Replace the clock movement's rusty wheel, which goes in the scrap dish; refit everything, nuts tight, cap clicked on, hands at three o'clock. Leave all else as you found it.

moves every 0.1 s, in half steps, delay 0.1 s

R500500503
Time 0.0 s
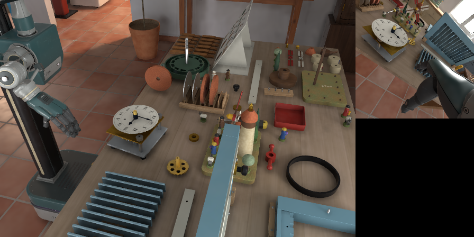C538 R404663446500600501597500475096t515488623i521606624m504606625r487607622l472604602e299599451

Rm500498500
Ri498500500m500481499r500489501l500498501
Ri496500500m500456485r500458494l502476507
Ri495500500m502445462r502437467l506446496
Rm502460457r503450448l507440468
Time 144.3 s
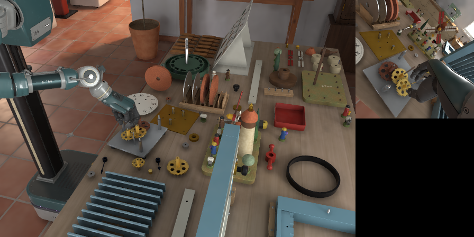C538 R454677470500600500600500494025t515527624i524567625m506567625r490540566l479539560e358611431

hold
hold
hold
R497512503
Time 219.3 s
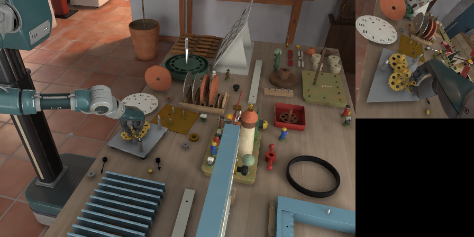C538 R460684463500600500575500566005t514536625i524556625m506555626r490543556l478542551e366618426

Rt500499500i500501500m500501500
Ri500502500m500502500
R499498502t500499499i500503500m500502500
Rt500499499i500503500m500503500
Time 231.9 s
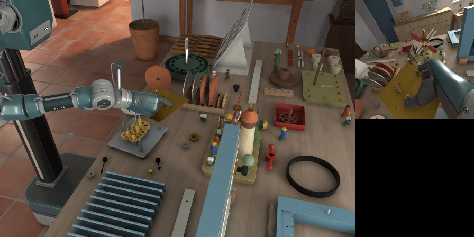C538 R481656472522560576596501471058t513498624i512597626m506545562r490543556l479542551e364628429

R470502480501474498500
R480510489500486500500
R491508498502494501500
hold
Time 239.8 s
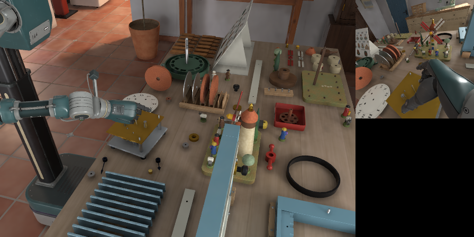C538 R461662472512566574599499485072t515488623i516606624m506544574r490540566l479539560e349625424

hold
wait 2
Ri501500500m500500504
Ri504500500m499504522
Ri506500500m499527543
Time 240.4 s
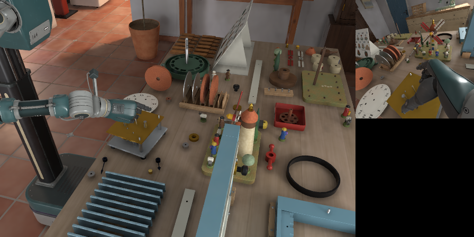C538 R461662473512566574599499485072t515488623i516606624m506543577r490540566l479539560e350625425

Ri506500501m500552544
Rm501555526
Rm501536506
Ri501500500m501516499
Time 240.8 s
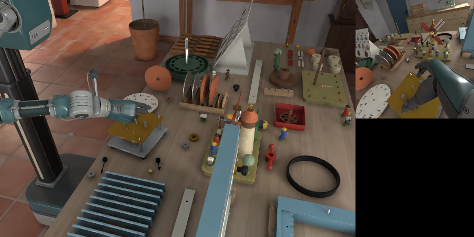C538 R461662473512566574599499485096t515488623i523606624m506597626r490540566l479539560e350625425

hold
R499496502m500502500
R499482502
R499464504498500499500t500502500i500493501m500496500
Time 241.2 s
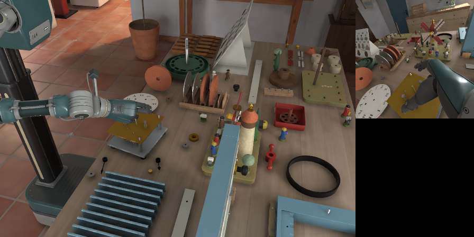C538 R461662472512566574599500485096t515488623i524606624m506606625r490540566l479539560e349624424

R506454518494496498500t500508501i500488501m500490500
R514458537490490497500t500512501i500485501m500487500
R525488564481480495500t500515501i500488500m500487500
R536522589472472493500t500513500i500488500m500487500
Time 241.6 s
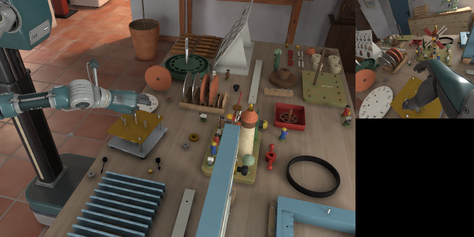C538 R463654477510570571599497490080t515498624i524591625m506595625r490540566l479539560e356624425

R543540602466468491500t500512500i500488500m500488500
R543542605462466490500t500513500i500488500m500488500
R541542608462464490500t500512500i500489500m500488500e594518549
R541544608462464490500t500510500i500495500m500490500e598512557
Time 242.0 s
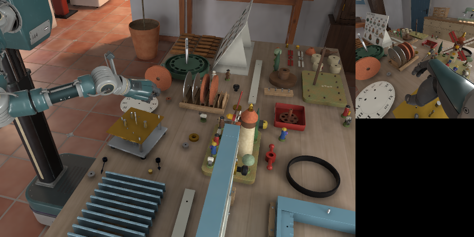C538 R473664501498587549597491520044t515516624i524574625m506577625r490540566l479539560e376630434

R541544608463466488500t500502500i500497500m500495500e596510566
R541544608463466488500t500503500m500498500
R541544608462466490500i500497500m500499500
R539544607465466489500t501511498i499494499m500495499r500500498l500500498
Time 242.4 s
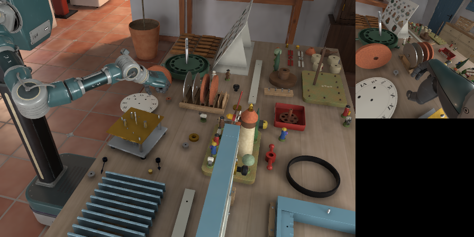C538 R481673520496597526589492544036t515521625i524571625m506572625r490540566l479539560e397632451

R537542600468468489500t500503500i500499500m500499500r500500501l499500500
R532542588471474492500t500499500i500502500m500501500r500500501l500500501
R520546558479484494500m500502501l500500501
R507550526491492495500
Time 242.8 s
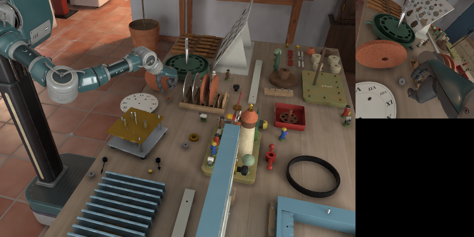C538 R489683539499600502577500564031t515524624i523570625m506570625r490540566l478539560e410632469

R501542506e500512516
R499530502
R499514502
hold
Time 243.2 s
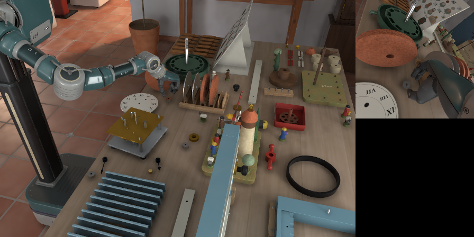C538 R490692541500600500576500565033t515523624i523571625m506571625r490540566l478539560e409634471

hold
hold
R497516503
R498532506499502502500t500503500i500498500m500497500
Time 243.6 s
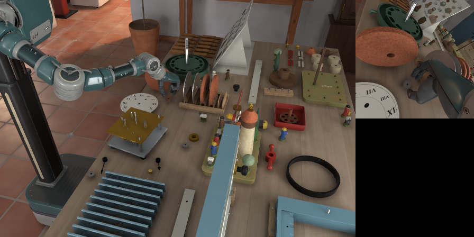C538 R490693541501600500576499565033t515523624i523571625m506571625r490540566l478539560e409635471

R496538507t500505500i500495500m500495500
R498532506m500495500
R499520502t500504500i500495500m500495500
R497506500t500503500i500495500m500495500
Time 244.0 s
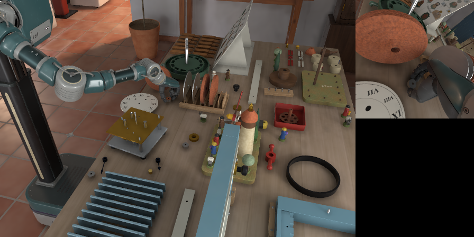C538 R490699542500600500576500565023t515528624i523566625m506565625r490540566l478539560e409638474

Rt500503500i500495500m500495500
Rt500499500i500500499m500497500
Rt500504499i500499499m500498499r500500499
Rt501509498i499497499m500497498r500500497l501500498
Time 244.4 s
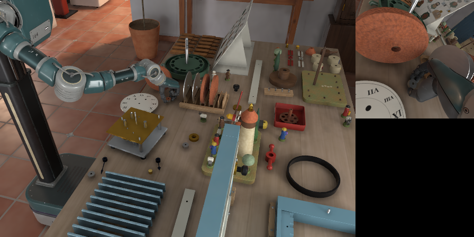C538 R490699541500600500576500565021t515527624i524564625m506562626r490540566l478539560e409638474

R499498502t501513497i499495499m500496498
R499482502t501511497i499494499r500500497l501501497
R499462502t501511497m500495498r500500497
R497442500500498500500i499493498r500500497l501500498
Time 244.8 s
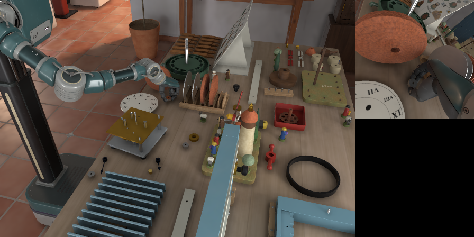C538 R490696541500600500576500565018t515530624i524564625m506562625r490540562l479540557e409636473

R494430498500496500500r500500497l500500498
R491428492500494500500e506466474
R487430484500492500500r500500497l500500498e503464468
R481436476500488500500
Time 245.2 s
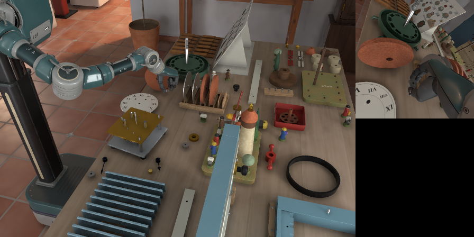C538 R488681539500600500573500568018t515530624i524563625m506562625r490540559l479540554e410630467

R473440467500482500500r500501498l500501498
R459446446502470501500
R446454427502462501500
R434470413500454500500t500510497r499501499l500501499
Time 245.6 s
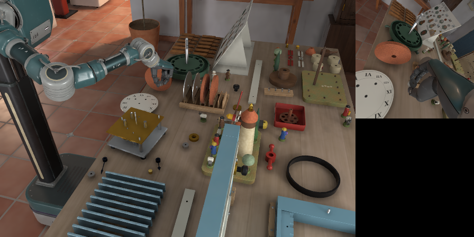C538 R480670527500600500558500581018t515530624i524563625m506562625r490541557l479541552e404625454

R428484405499448502500
R426494401500446503500
R425500400502446501500r500501499l500500499e443494446
R425502400500444500500e446492453
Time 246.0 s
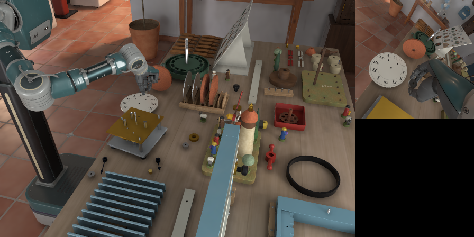C538 R462668503501600500518500598018t514530624i524563625m506562625r490542556l478542551e391624441

R426500401499446502500e450488459
R430500409500450503500
R439502419500458503500
R459514446499472502500
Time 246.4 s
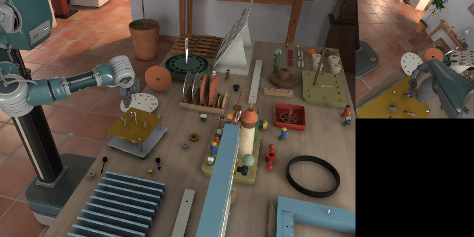C538 R449668486501600500486500599018t514530624i524563625m506562625r490542556l478542551e380622433

R479522472499484502500
R491518492
Rt502511497r500501500
hold
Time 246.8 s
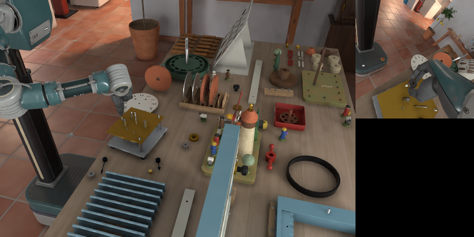C538 R447671482500600500479500598018t515530624i524563625m506562625r490543556l478542551e379622433

hold
R499502502
R499506502
R497510503
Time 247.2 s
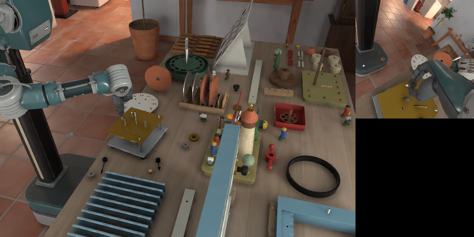C538 R447672482500600500479500598018t515530624i524563625m506562625r490543556l478541551e379623433

R497510503
R499510504
R499510504
R497512503
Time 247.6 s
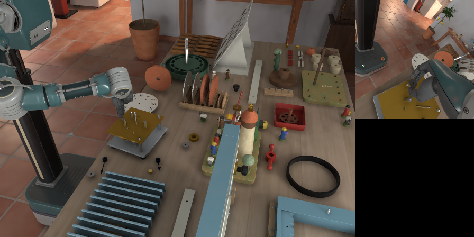C538 R447674482500600500480500598018t515530624i524563625m506562625r490543556l478541551e379624433

R497510503
R497510503
R499510502
R499510502
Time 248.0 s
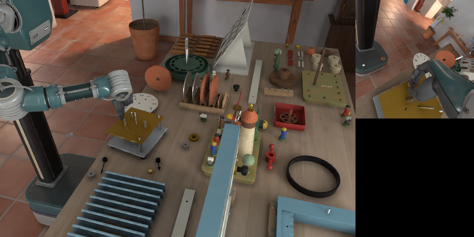C538 R447677482500600500479500598018t515530624i524563625m506562625r490543556l478541551e379625433

R500510503
R500514503
R499498502
Rm500498500
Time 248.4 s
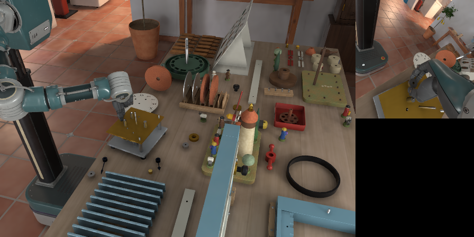C538 R447677482500600500479500598018t515529624i524563625m506561625r490543556l478541551e379625434

hold
hold
hold
hold
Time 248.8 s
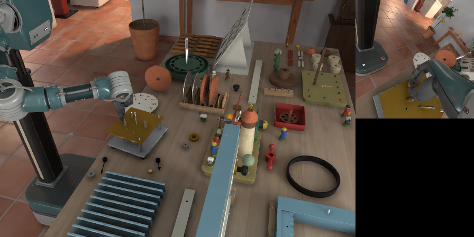C538 R447677482500600500480500598018t515530624i524563625m506562625r490543556l478541551e379625433

R500498503
R503500505
R505500507t501508498
R502500507t501507499i499495499m500498499
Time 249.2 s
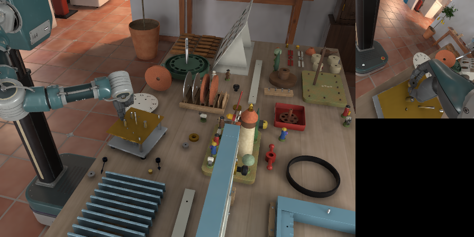C538 R448677483500600500480500598018t515530624i524563625m506562625r490543556l478541551e379625434

R498498506
R495498506
R492498504
R492500501
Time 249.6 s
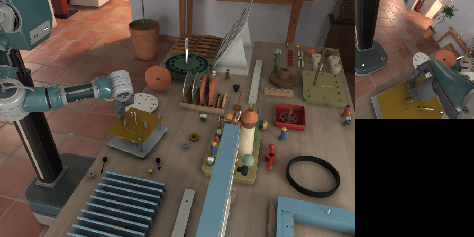C538 R447677483500600500480500598019t515529624i524563625m506561625r490543556l478541551e379625434

R493500499
R496500499
R500500497t502510497i499495498m500497499
R503500497t503511497i499494498
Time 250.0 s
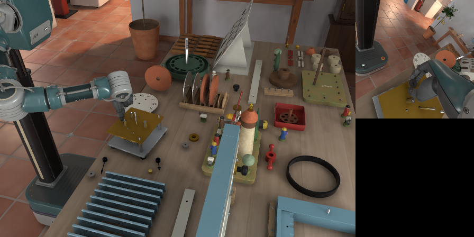C538 R447677482500600500479500598018t515530624i524564625m506562625r490543556l478541551e378625433

R503500500i499493498m500496499
R503500503
R502500504t501509498
R497498503
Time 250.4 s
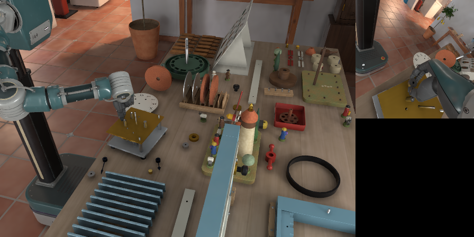C538 R447677482500600500480500598018t516530624i524564625m506562625r490543556l478541551e379625434

R495500503t500508498m500497499
R495506503t500506498i499494498m500498499
R497510503
hold
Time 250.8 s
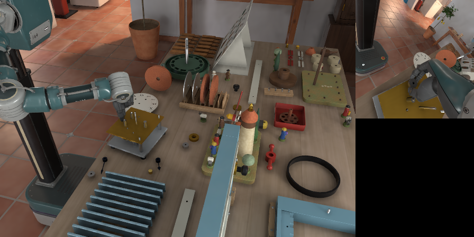C538 R447679482500600500480500598018t515529624i524563625m506562625r490543556l478541551e379626434

Rt502507499
hold
Rt502508498m500497499
hold
Rt502509498i499494498m500496499
Rt501505499i499497499m500498499
R498498499t500501500i500499500m500499500
R487498497t500499500i500501500m500501500
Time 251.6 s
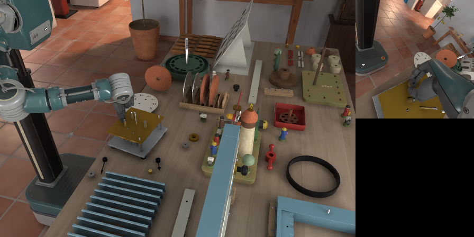C538 R447679482500600500480500598019t514530624i524564625m506564626r490543556l478541551e379626434

R464496496t500498500i500501500m500502500
R453498498t500497500i500502500m500501499
R470498499500498500500t500497500i500503500m500501499
Ri500503500m500504500r500498502l500499502
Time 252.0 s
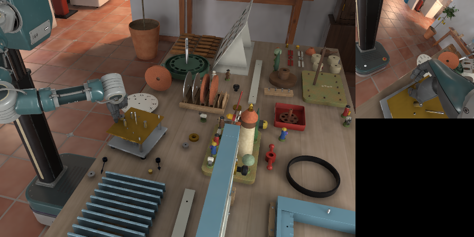C538 R440679481500600500479500598025t514526624i524566625m506566625r490543556l478541551e373625431

Rr500498504l500499503
Rt501501500i499500500m501499500r500498510l501498508
R499498502t501506499i499497500m501495499r500499507
Rt501502500i500499500m500498499r500499505l501499505
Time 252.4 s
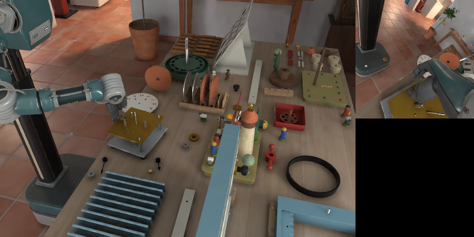C538 R441679481500600500479500598022t515529624i523566625m507565625r490540565l479539559e373626431

Rm500499500
Rt500504499i500498499m500498499r500500499l500500499
Rt500499500i500499500m500501500r500500501l500501500
Rt500503500i500498500m500499500r500501500
Rt500506499i500497500m500497500r500501498l500500498
Rt501510498i499495499m500495499r500500497l501500497
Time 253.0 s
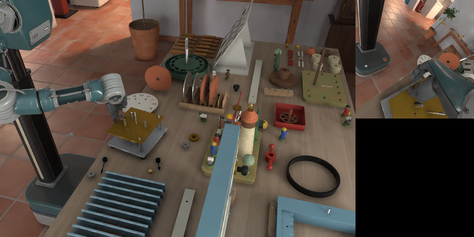C538 R441679481500600500479500598019t515531624i524564625m506564625r490541566l479540559e373625431

Rt500498500i500501500m500501500r500499501l500499501
R510498500t499494502i500502501m500502501r500500502l500500502
R536498494r500500502l500500502
R555500499
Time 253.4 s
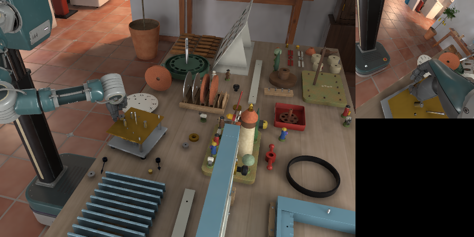C538 R444679481500600500478500598020t515530624i523564626m507567626r490540566l479539559e376626433

R562500519
R537500528m499493498e535498521
R487500523t499499500i499495499m500498499
R444498508
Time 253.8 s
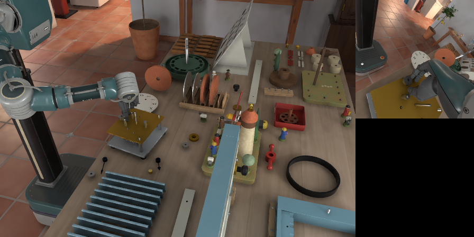C538 R452679485500600500478500598019t515530625i524565626m506563625r490540566l479539559e382626436

R429498483i500499500
R452500474t508505500
R511498480t506507499
R558500498t501502499
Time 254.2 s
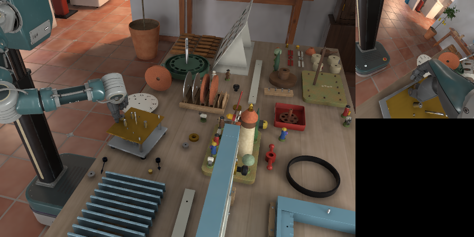C538 R442679480500600500479500598019t516530625i523563626m507565625r490540566l479539559e375626432

R570500521
R541500529t499499500
R488502524
R442498507e456496472
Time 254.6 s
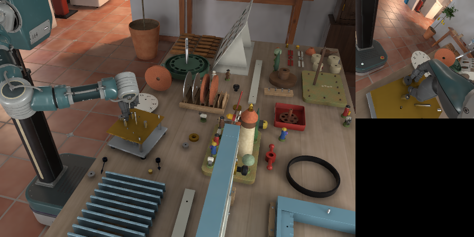C538 R450679485500600500478500598019t515530624i524564626m507564625r490540566l479539559e382627436

R429496483e441488462
R452500474t508505500
R512498479t506507499
R559500497t501502500
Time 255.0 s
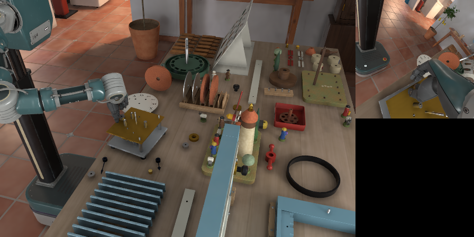C538 R441679480501600500479500598019t515529625i524563626m507563625r490540566l479539559e375625432

R569500523
R541502529
R488502524
R444498508
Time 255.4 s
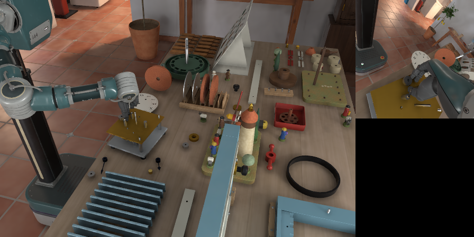C538 R450679485500600500478500598018t515530625i524564626m507564625r490540566l479539559e382627436

R429496483
R450498472e459488474
R512498479t507507499e509492502
R559500497t501502499
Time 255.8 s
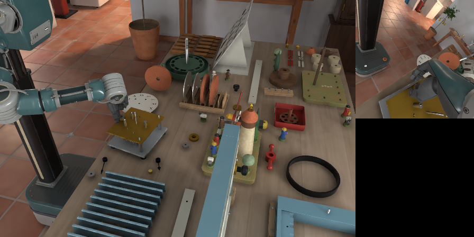C538 R441679480501600500479500598019t515529625i524563626m507563625r490540566l479539559e375625432

R569502523
R541502529t499499500
R488500524
R444498508
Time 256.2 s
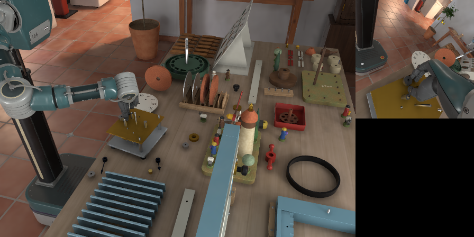C538 R450679485500600500478500598019t515530624i524564626m507564625r490540566l479539559e382627436

R429496483
R453498472t508505500
R512498479t506507499
R558500498t501502500
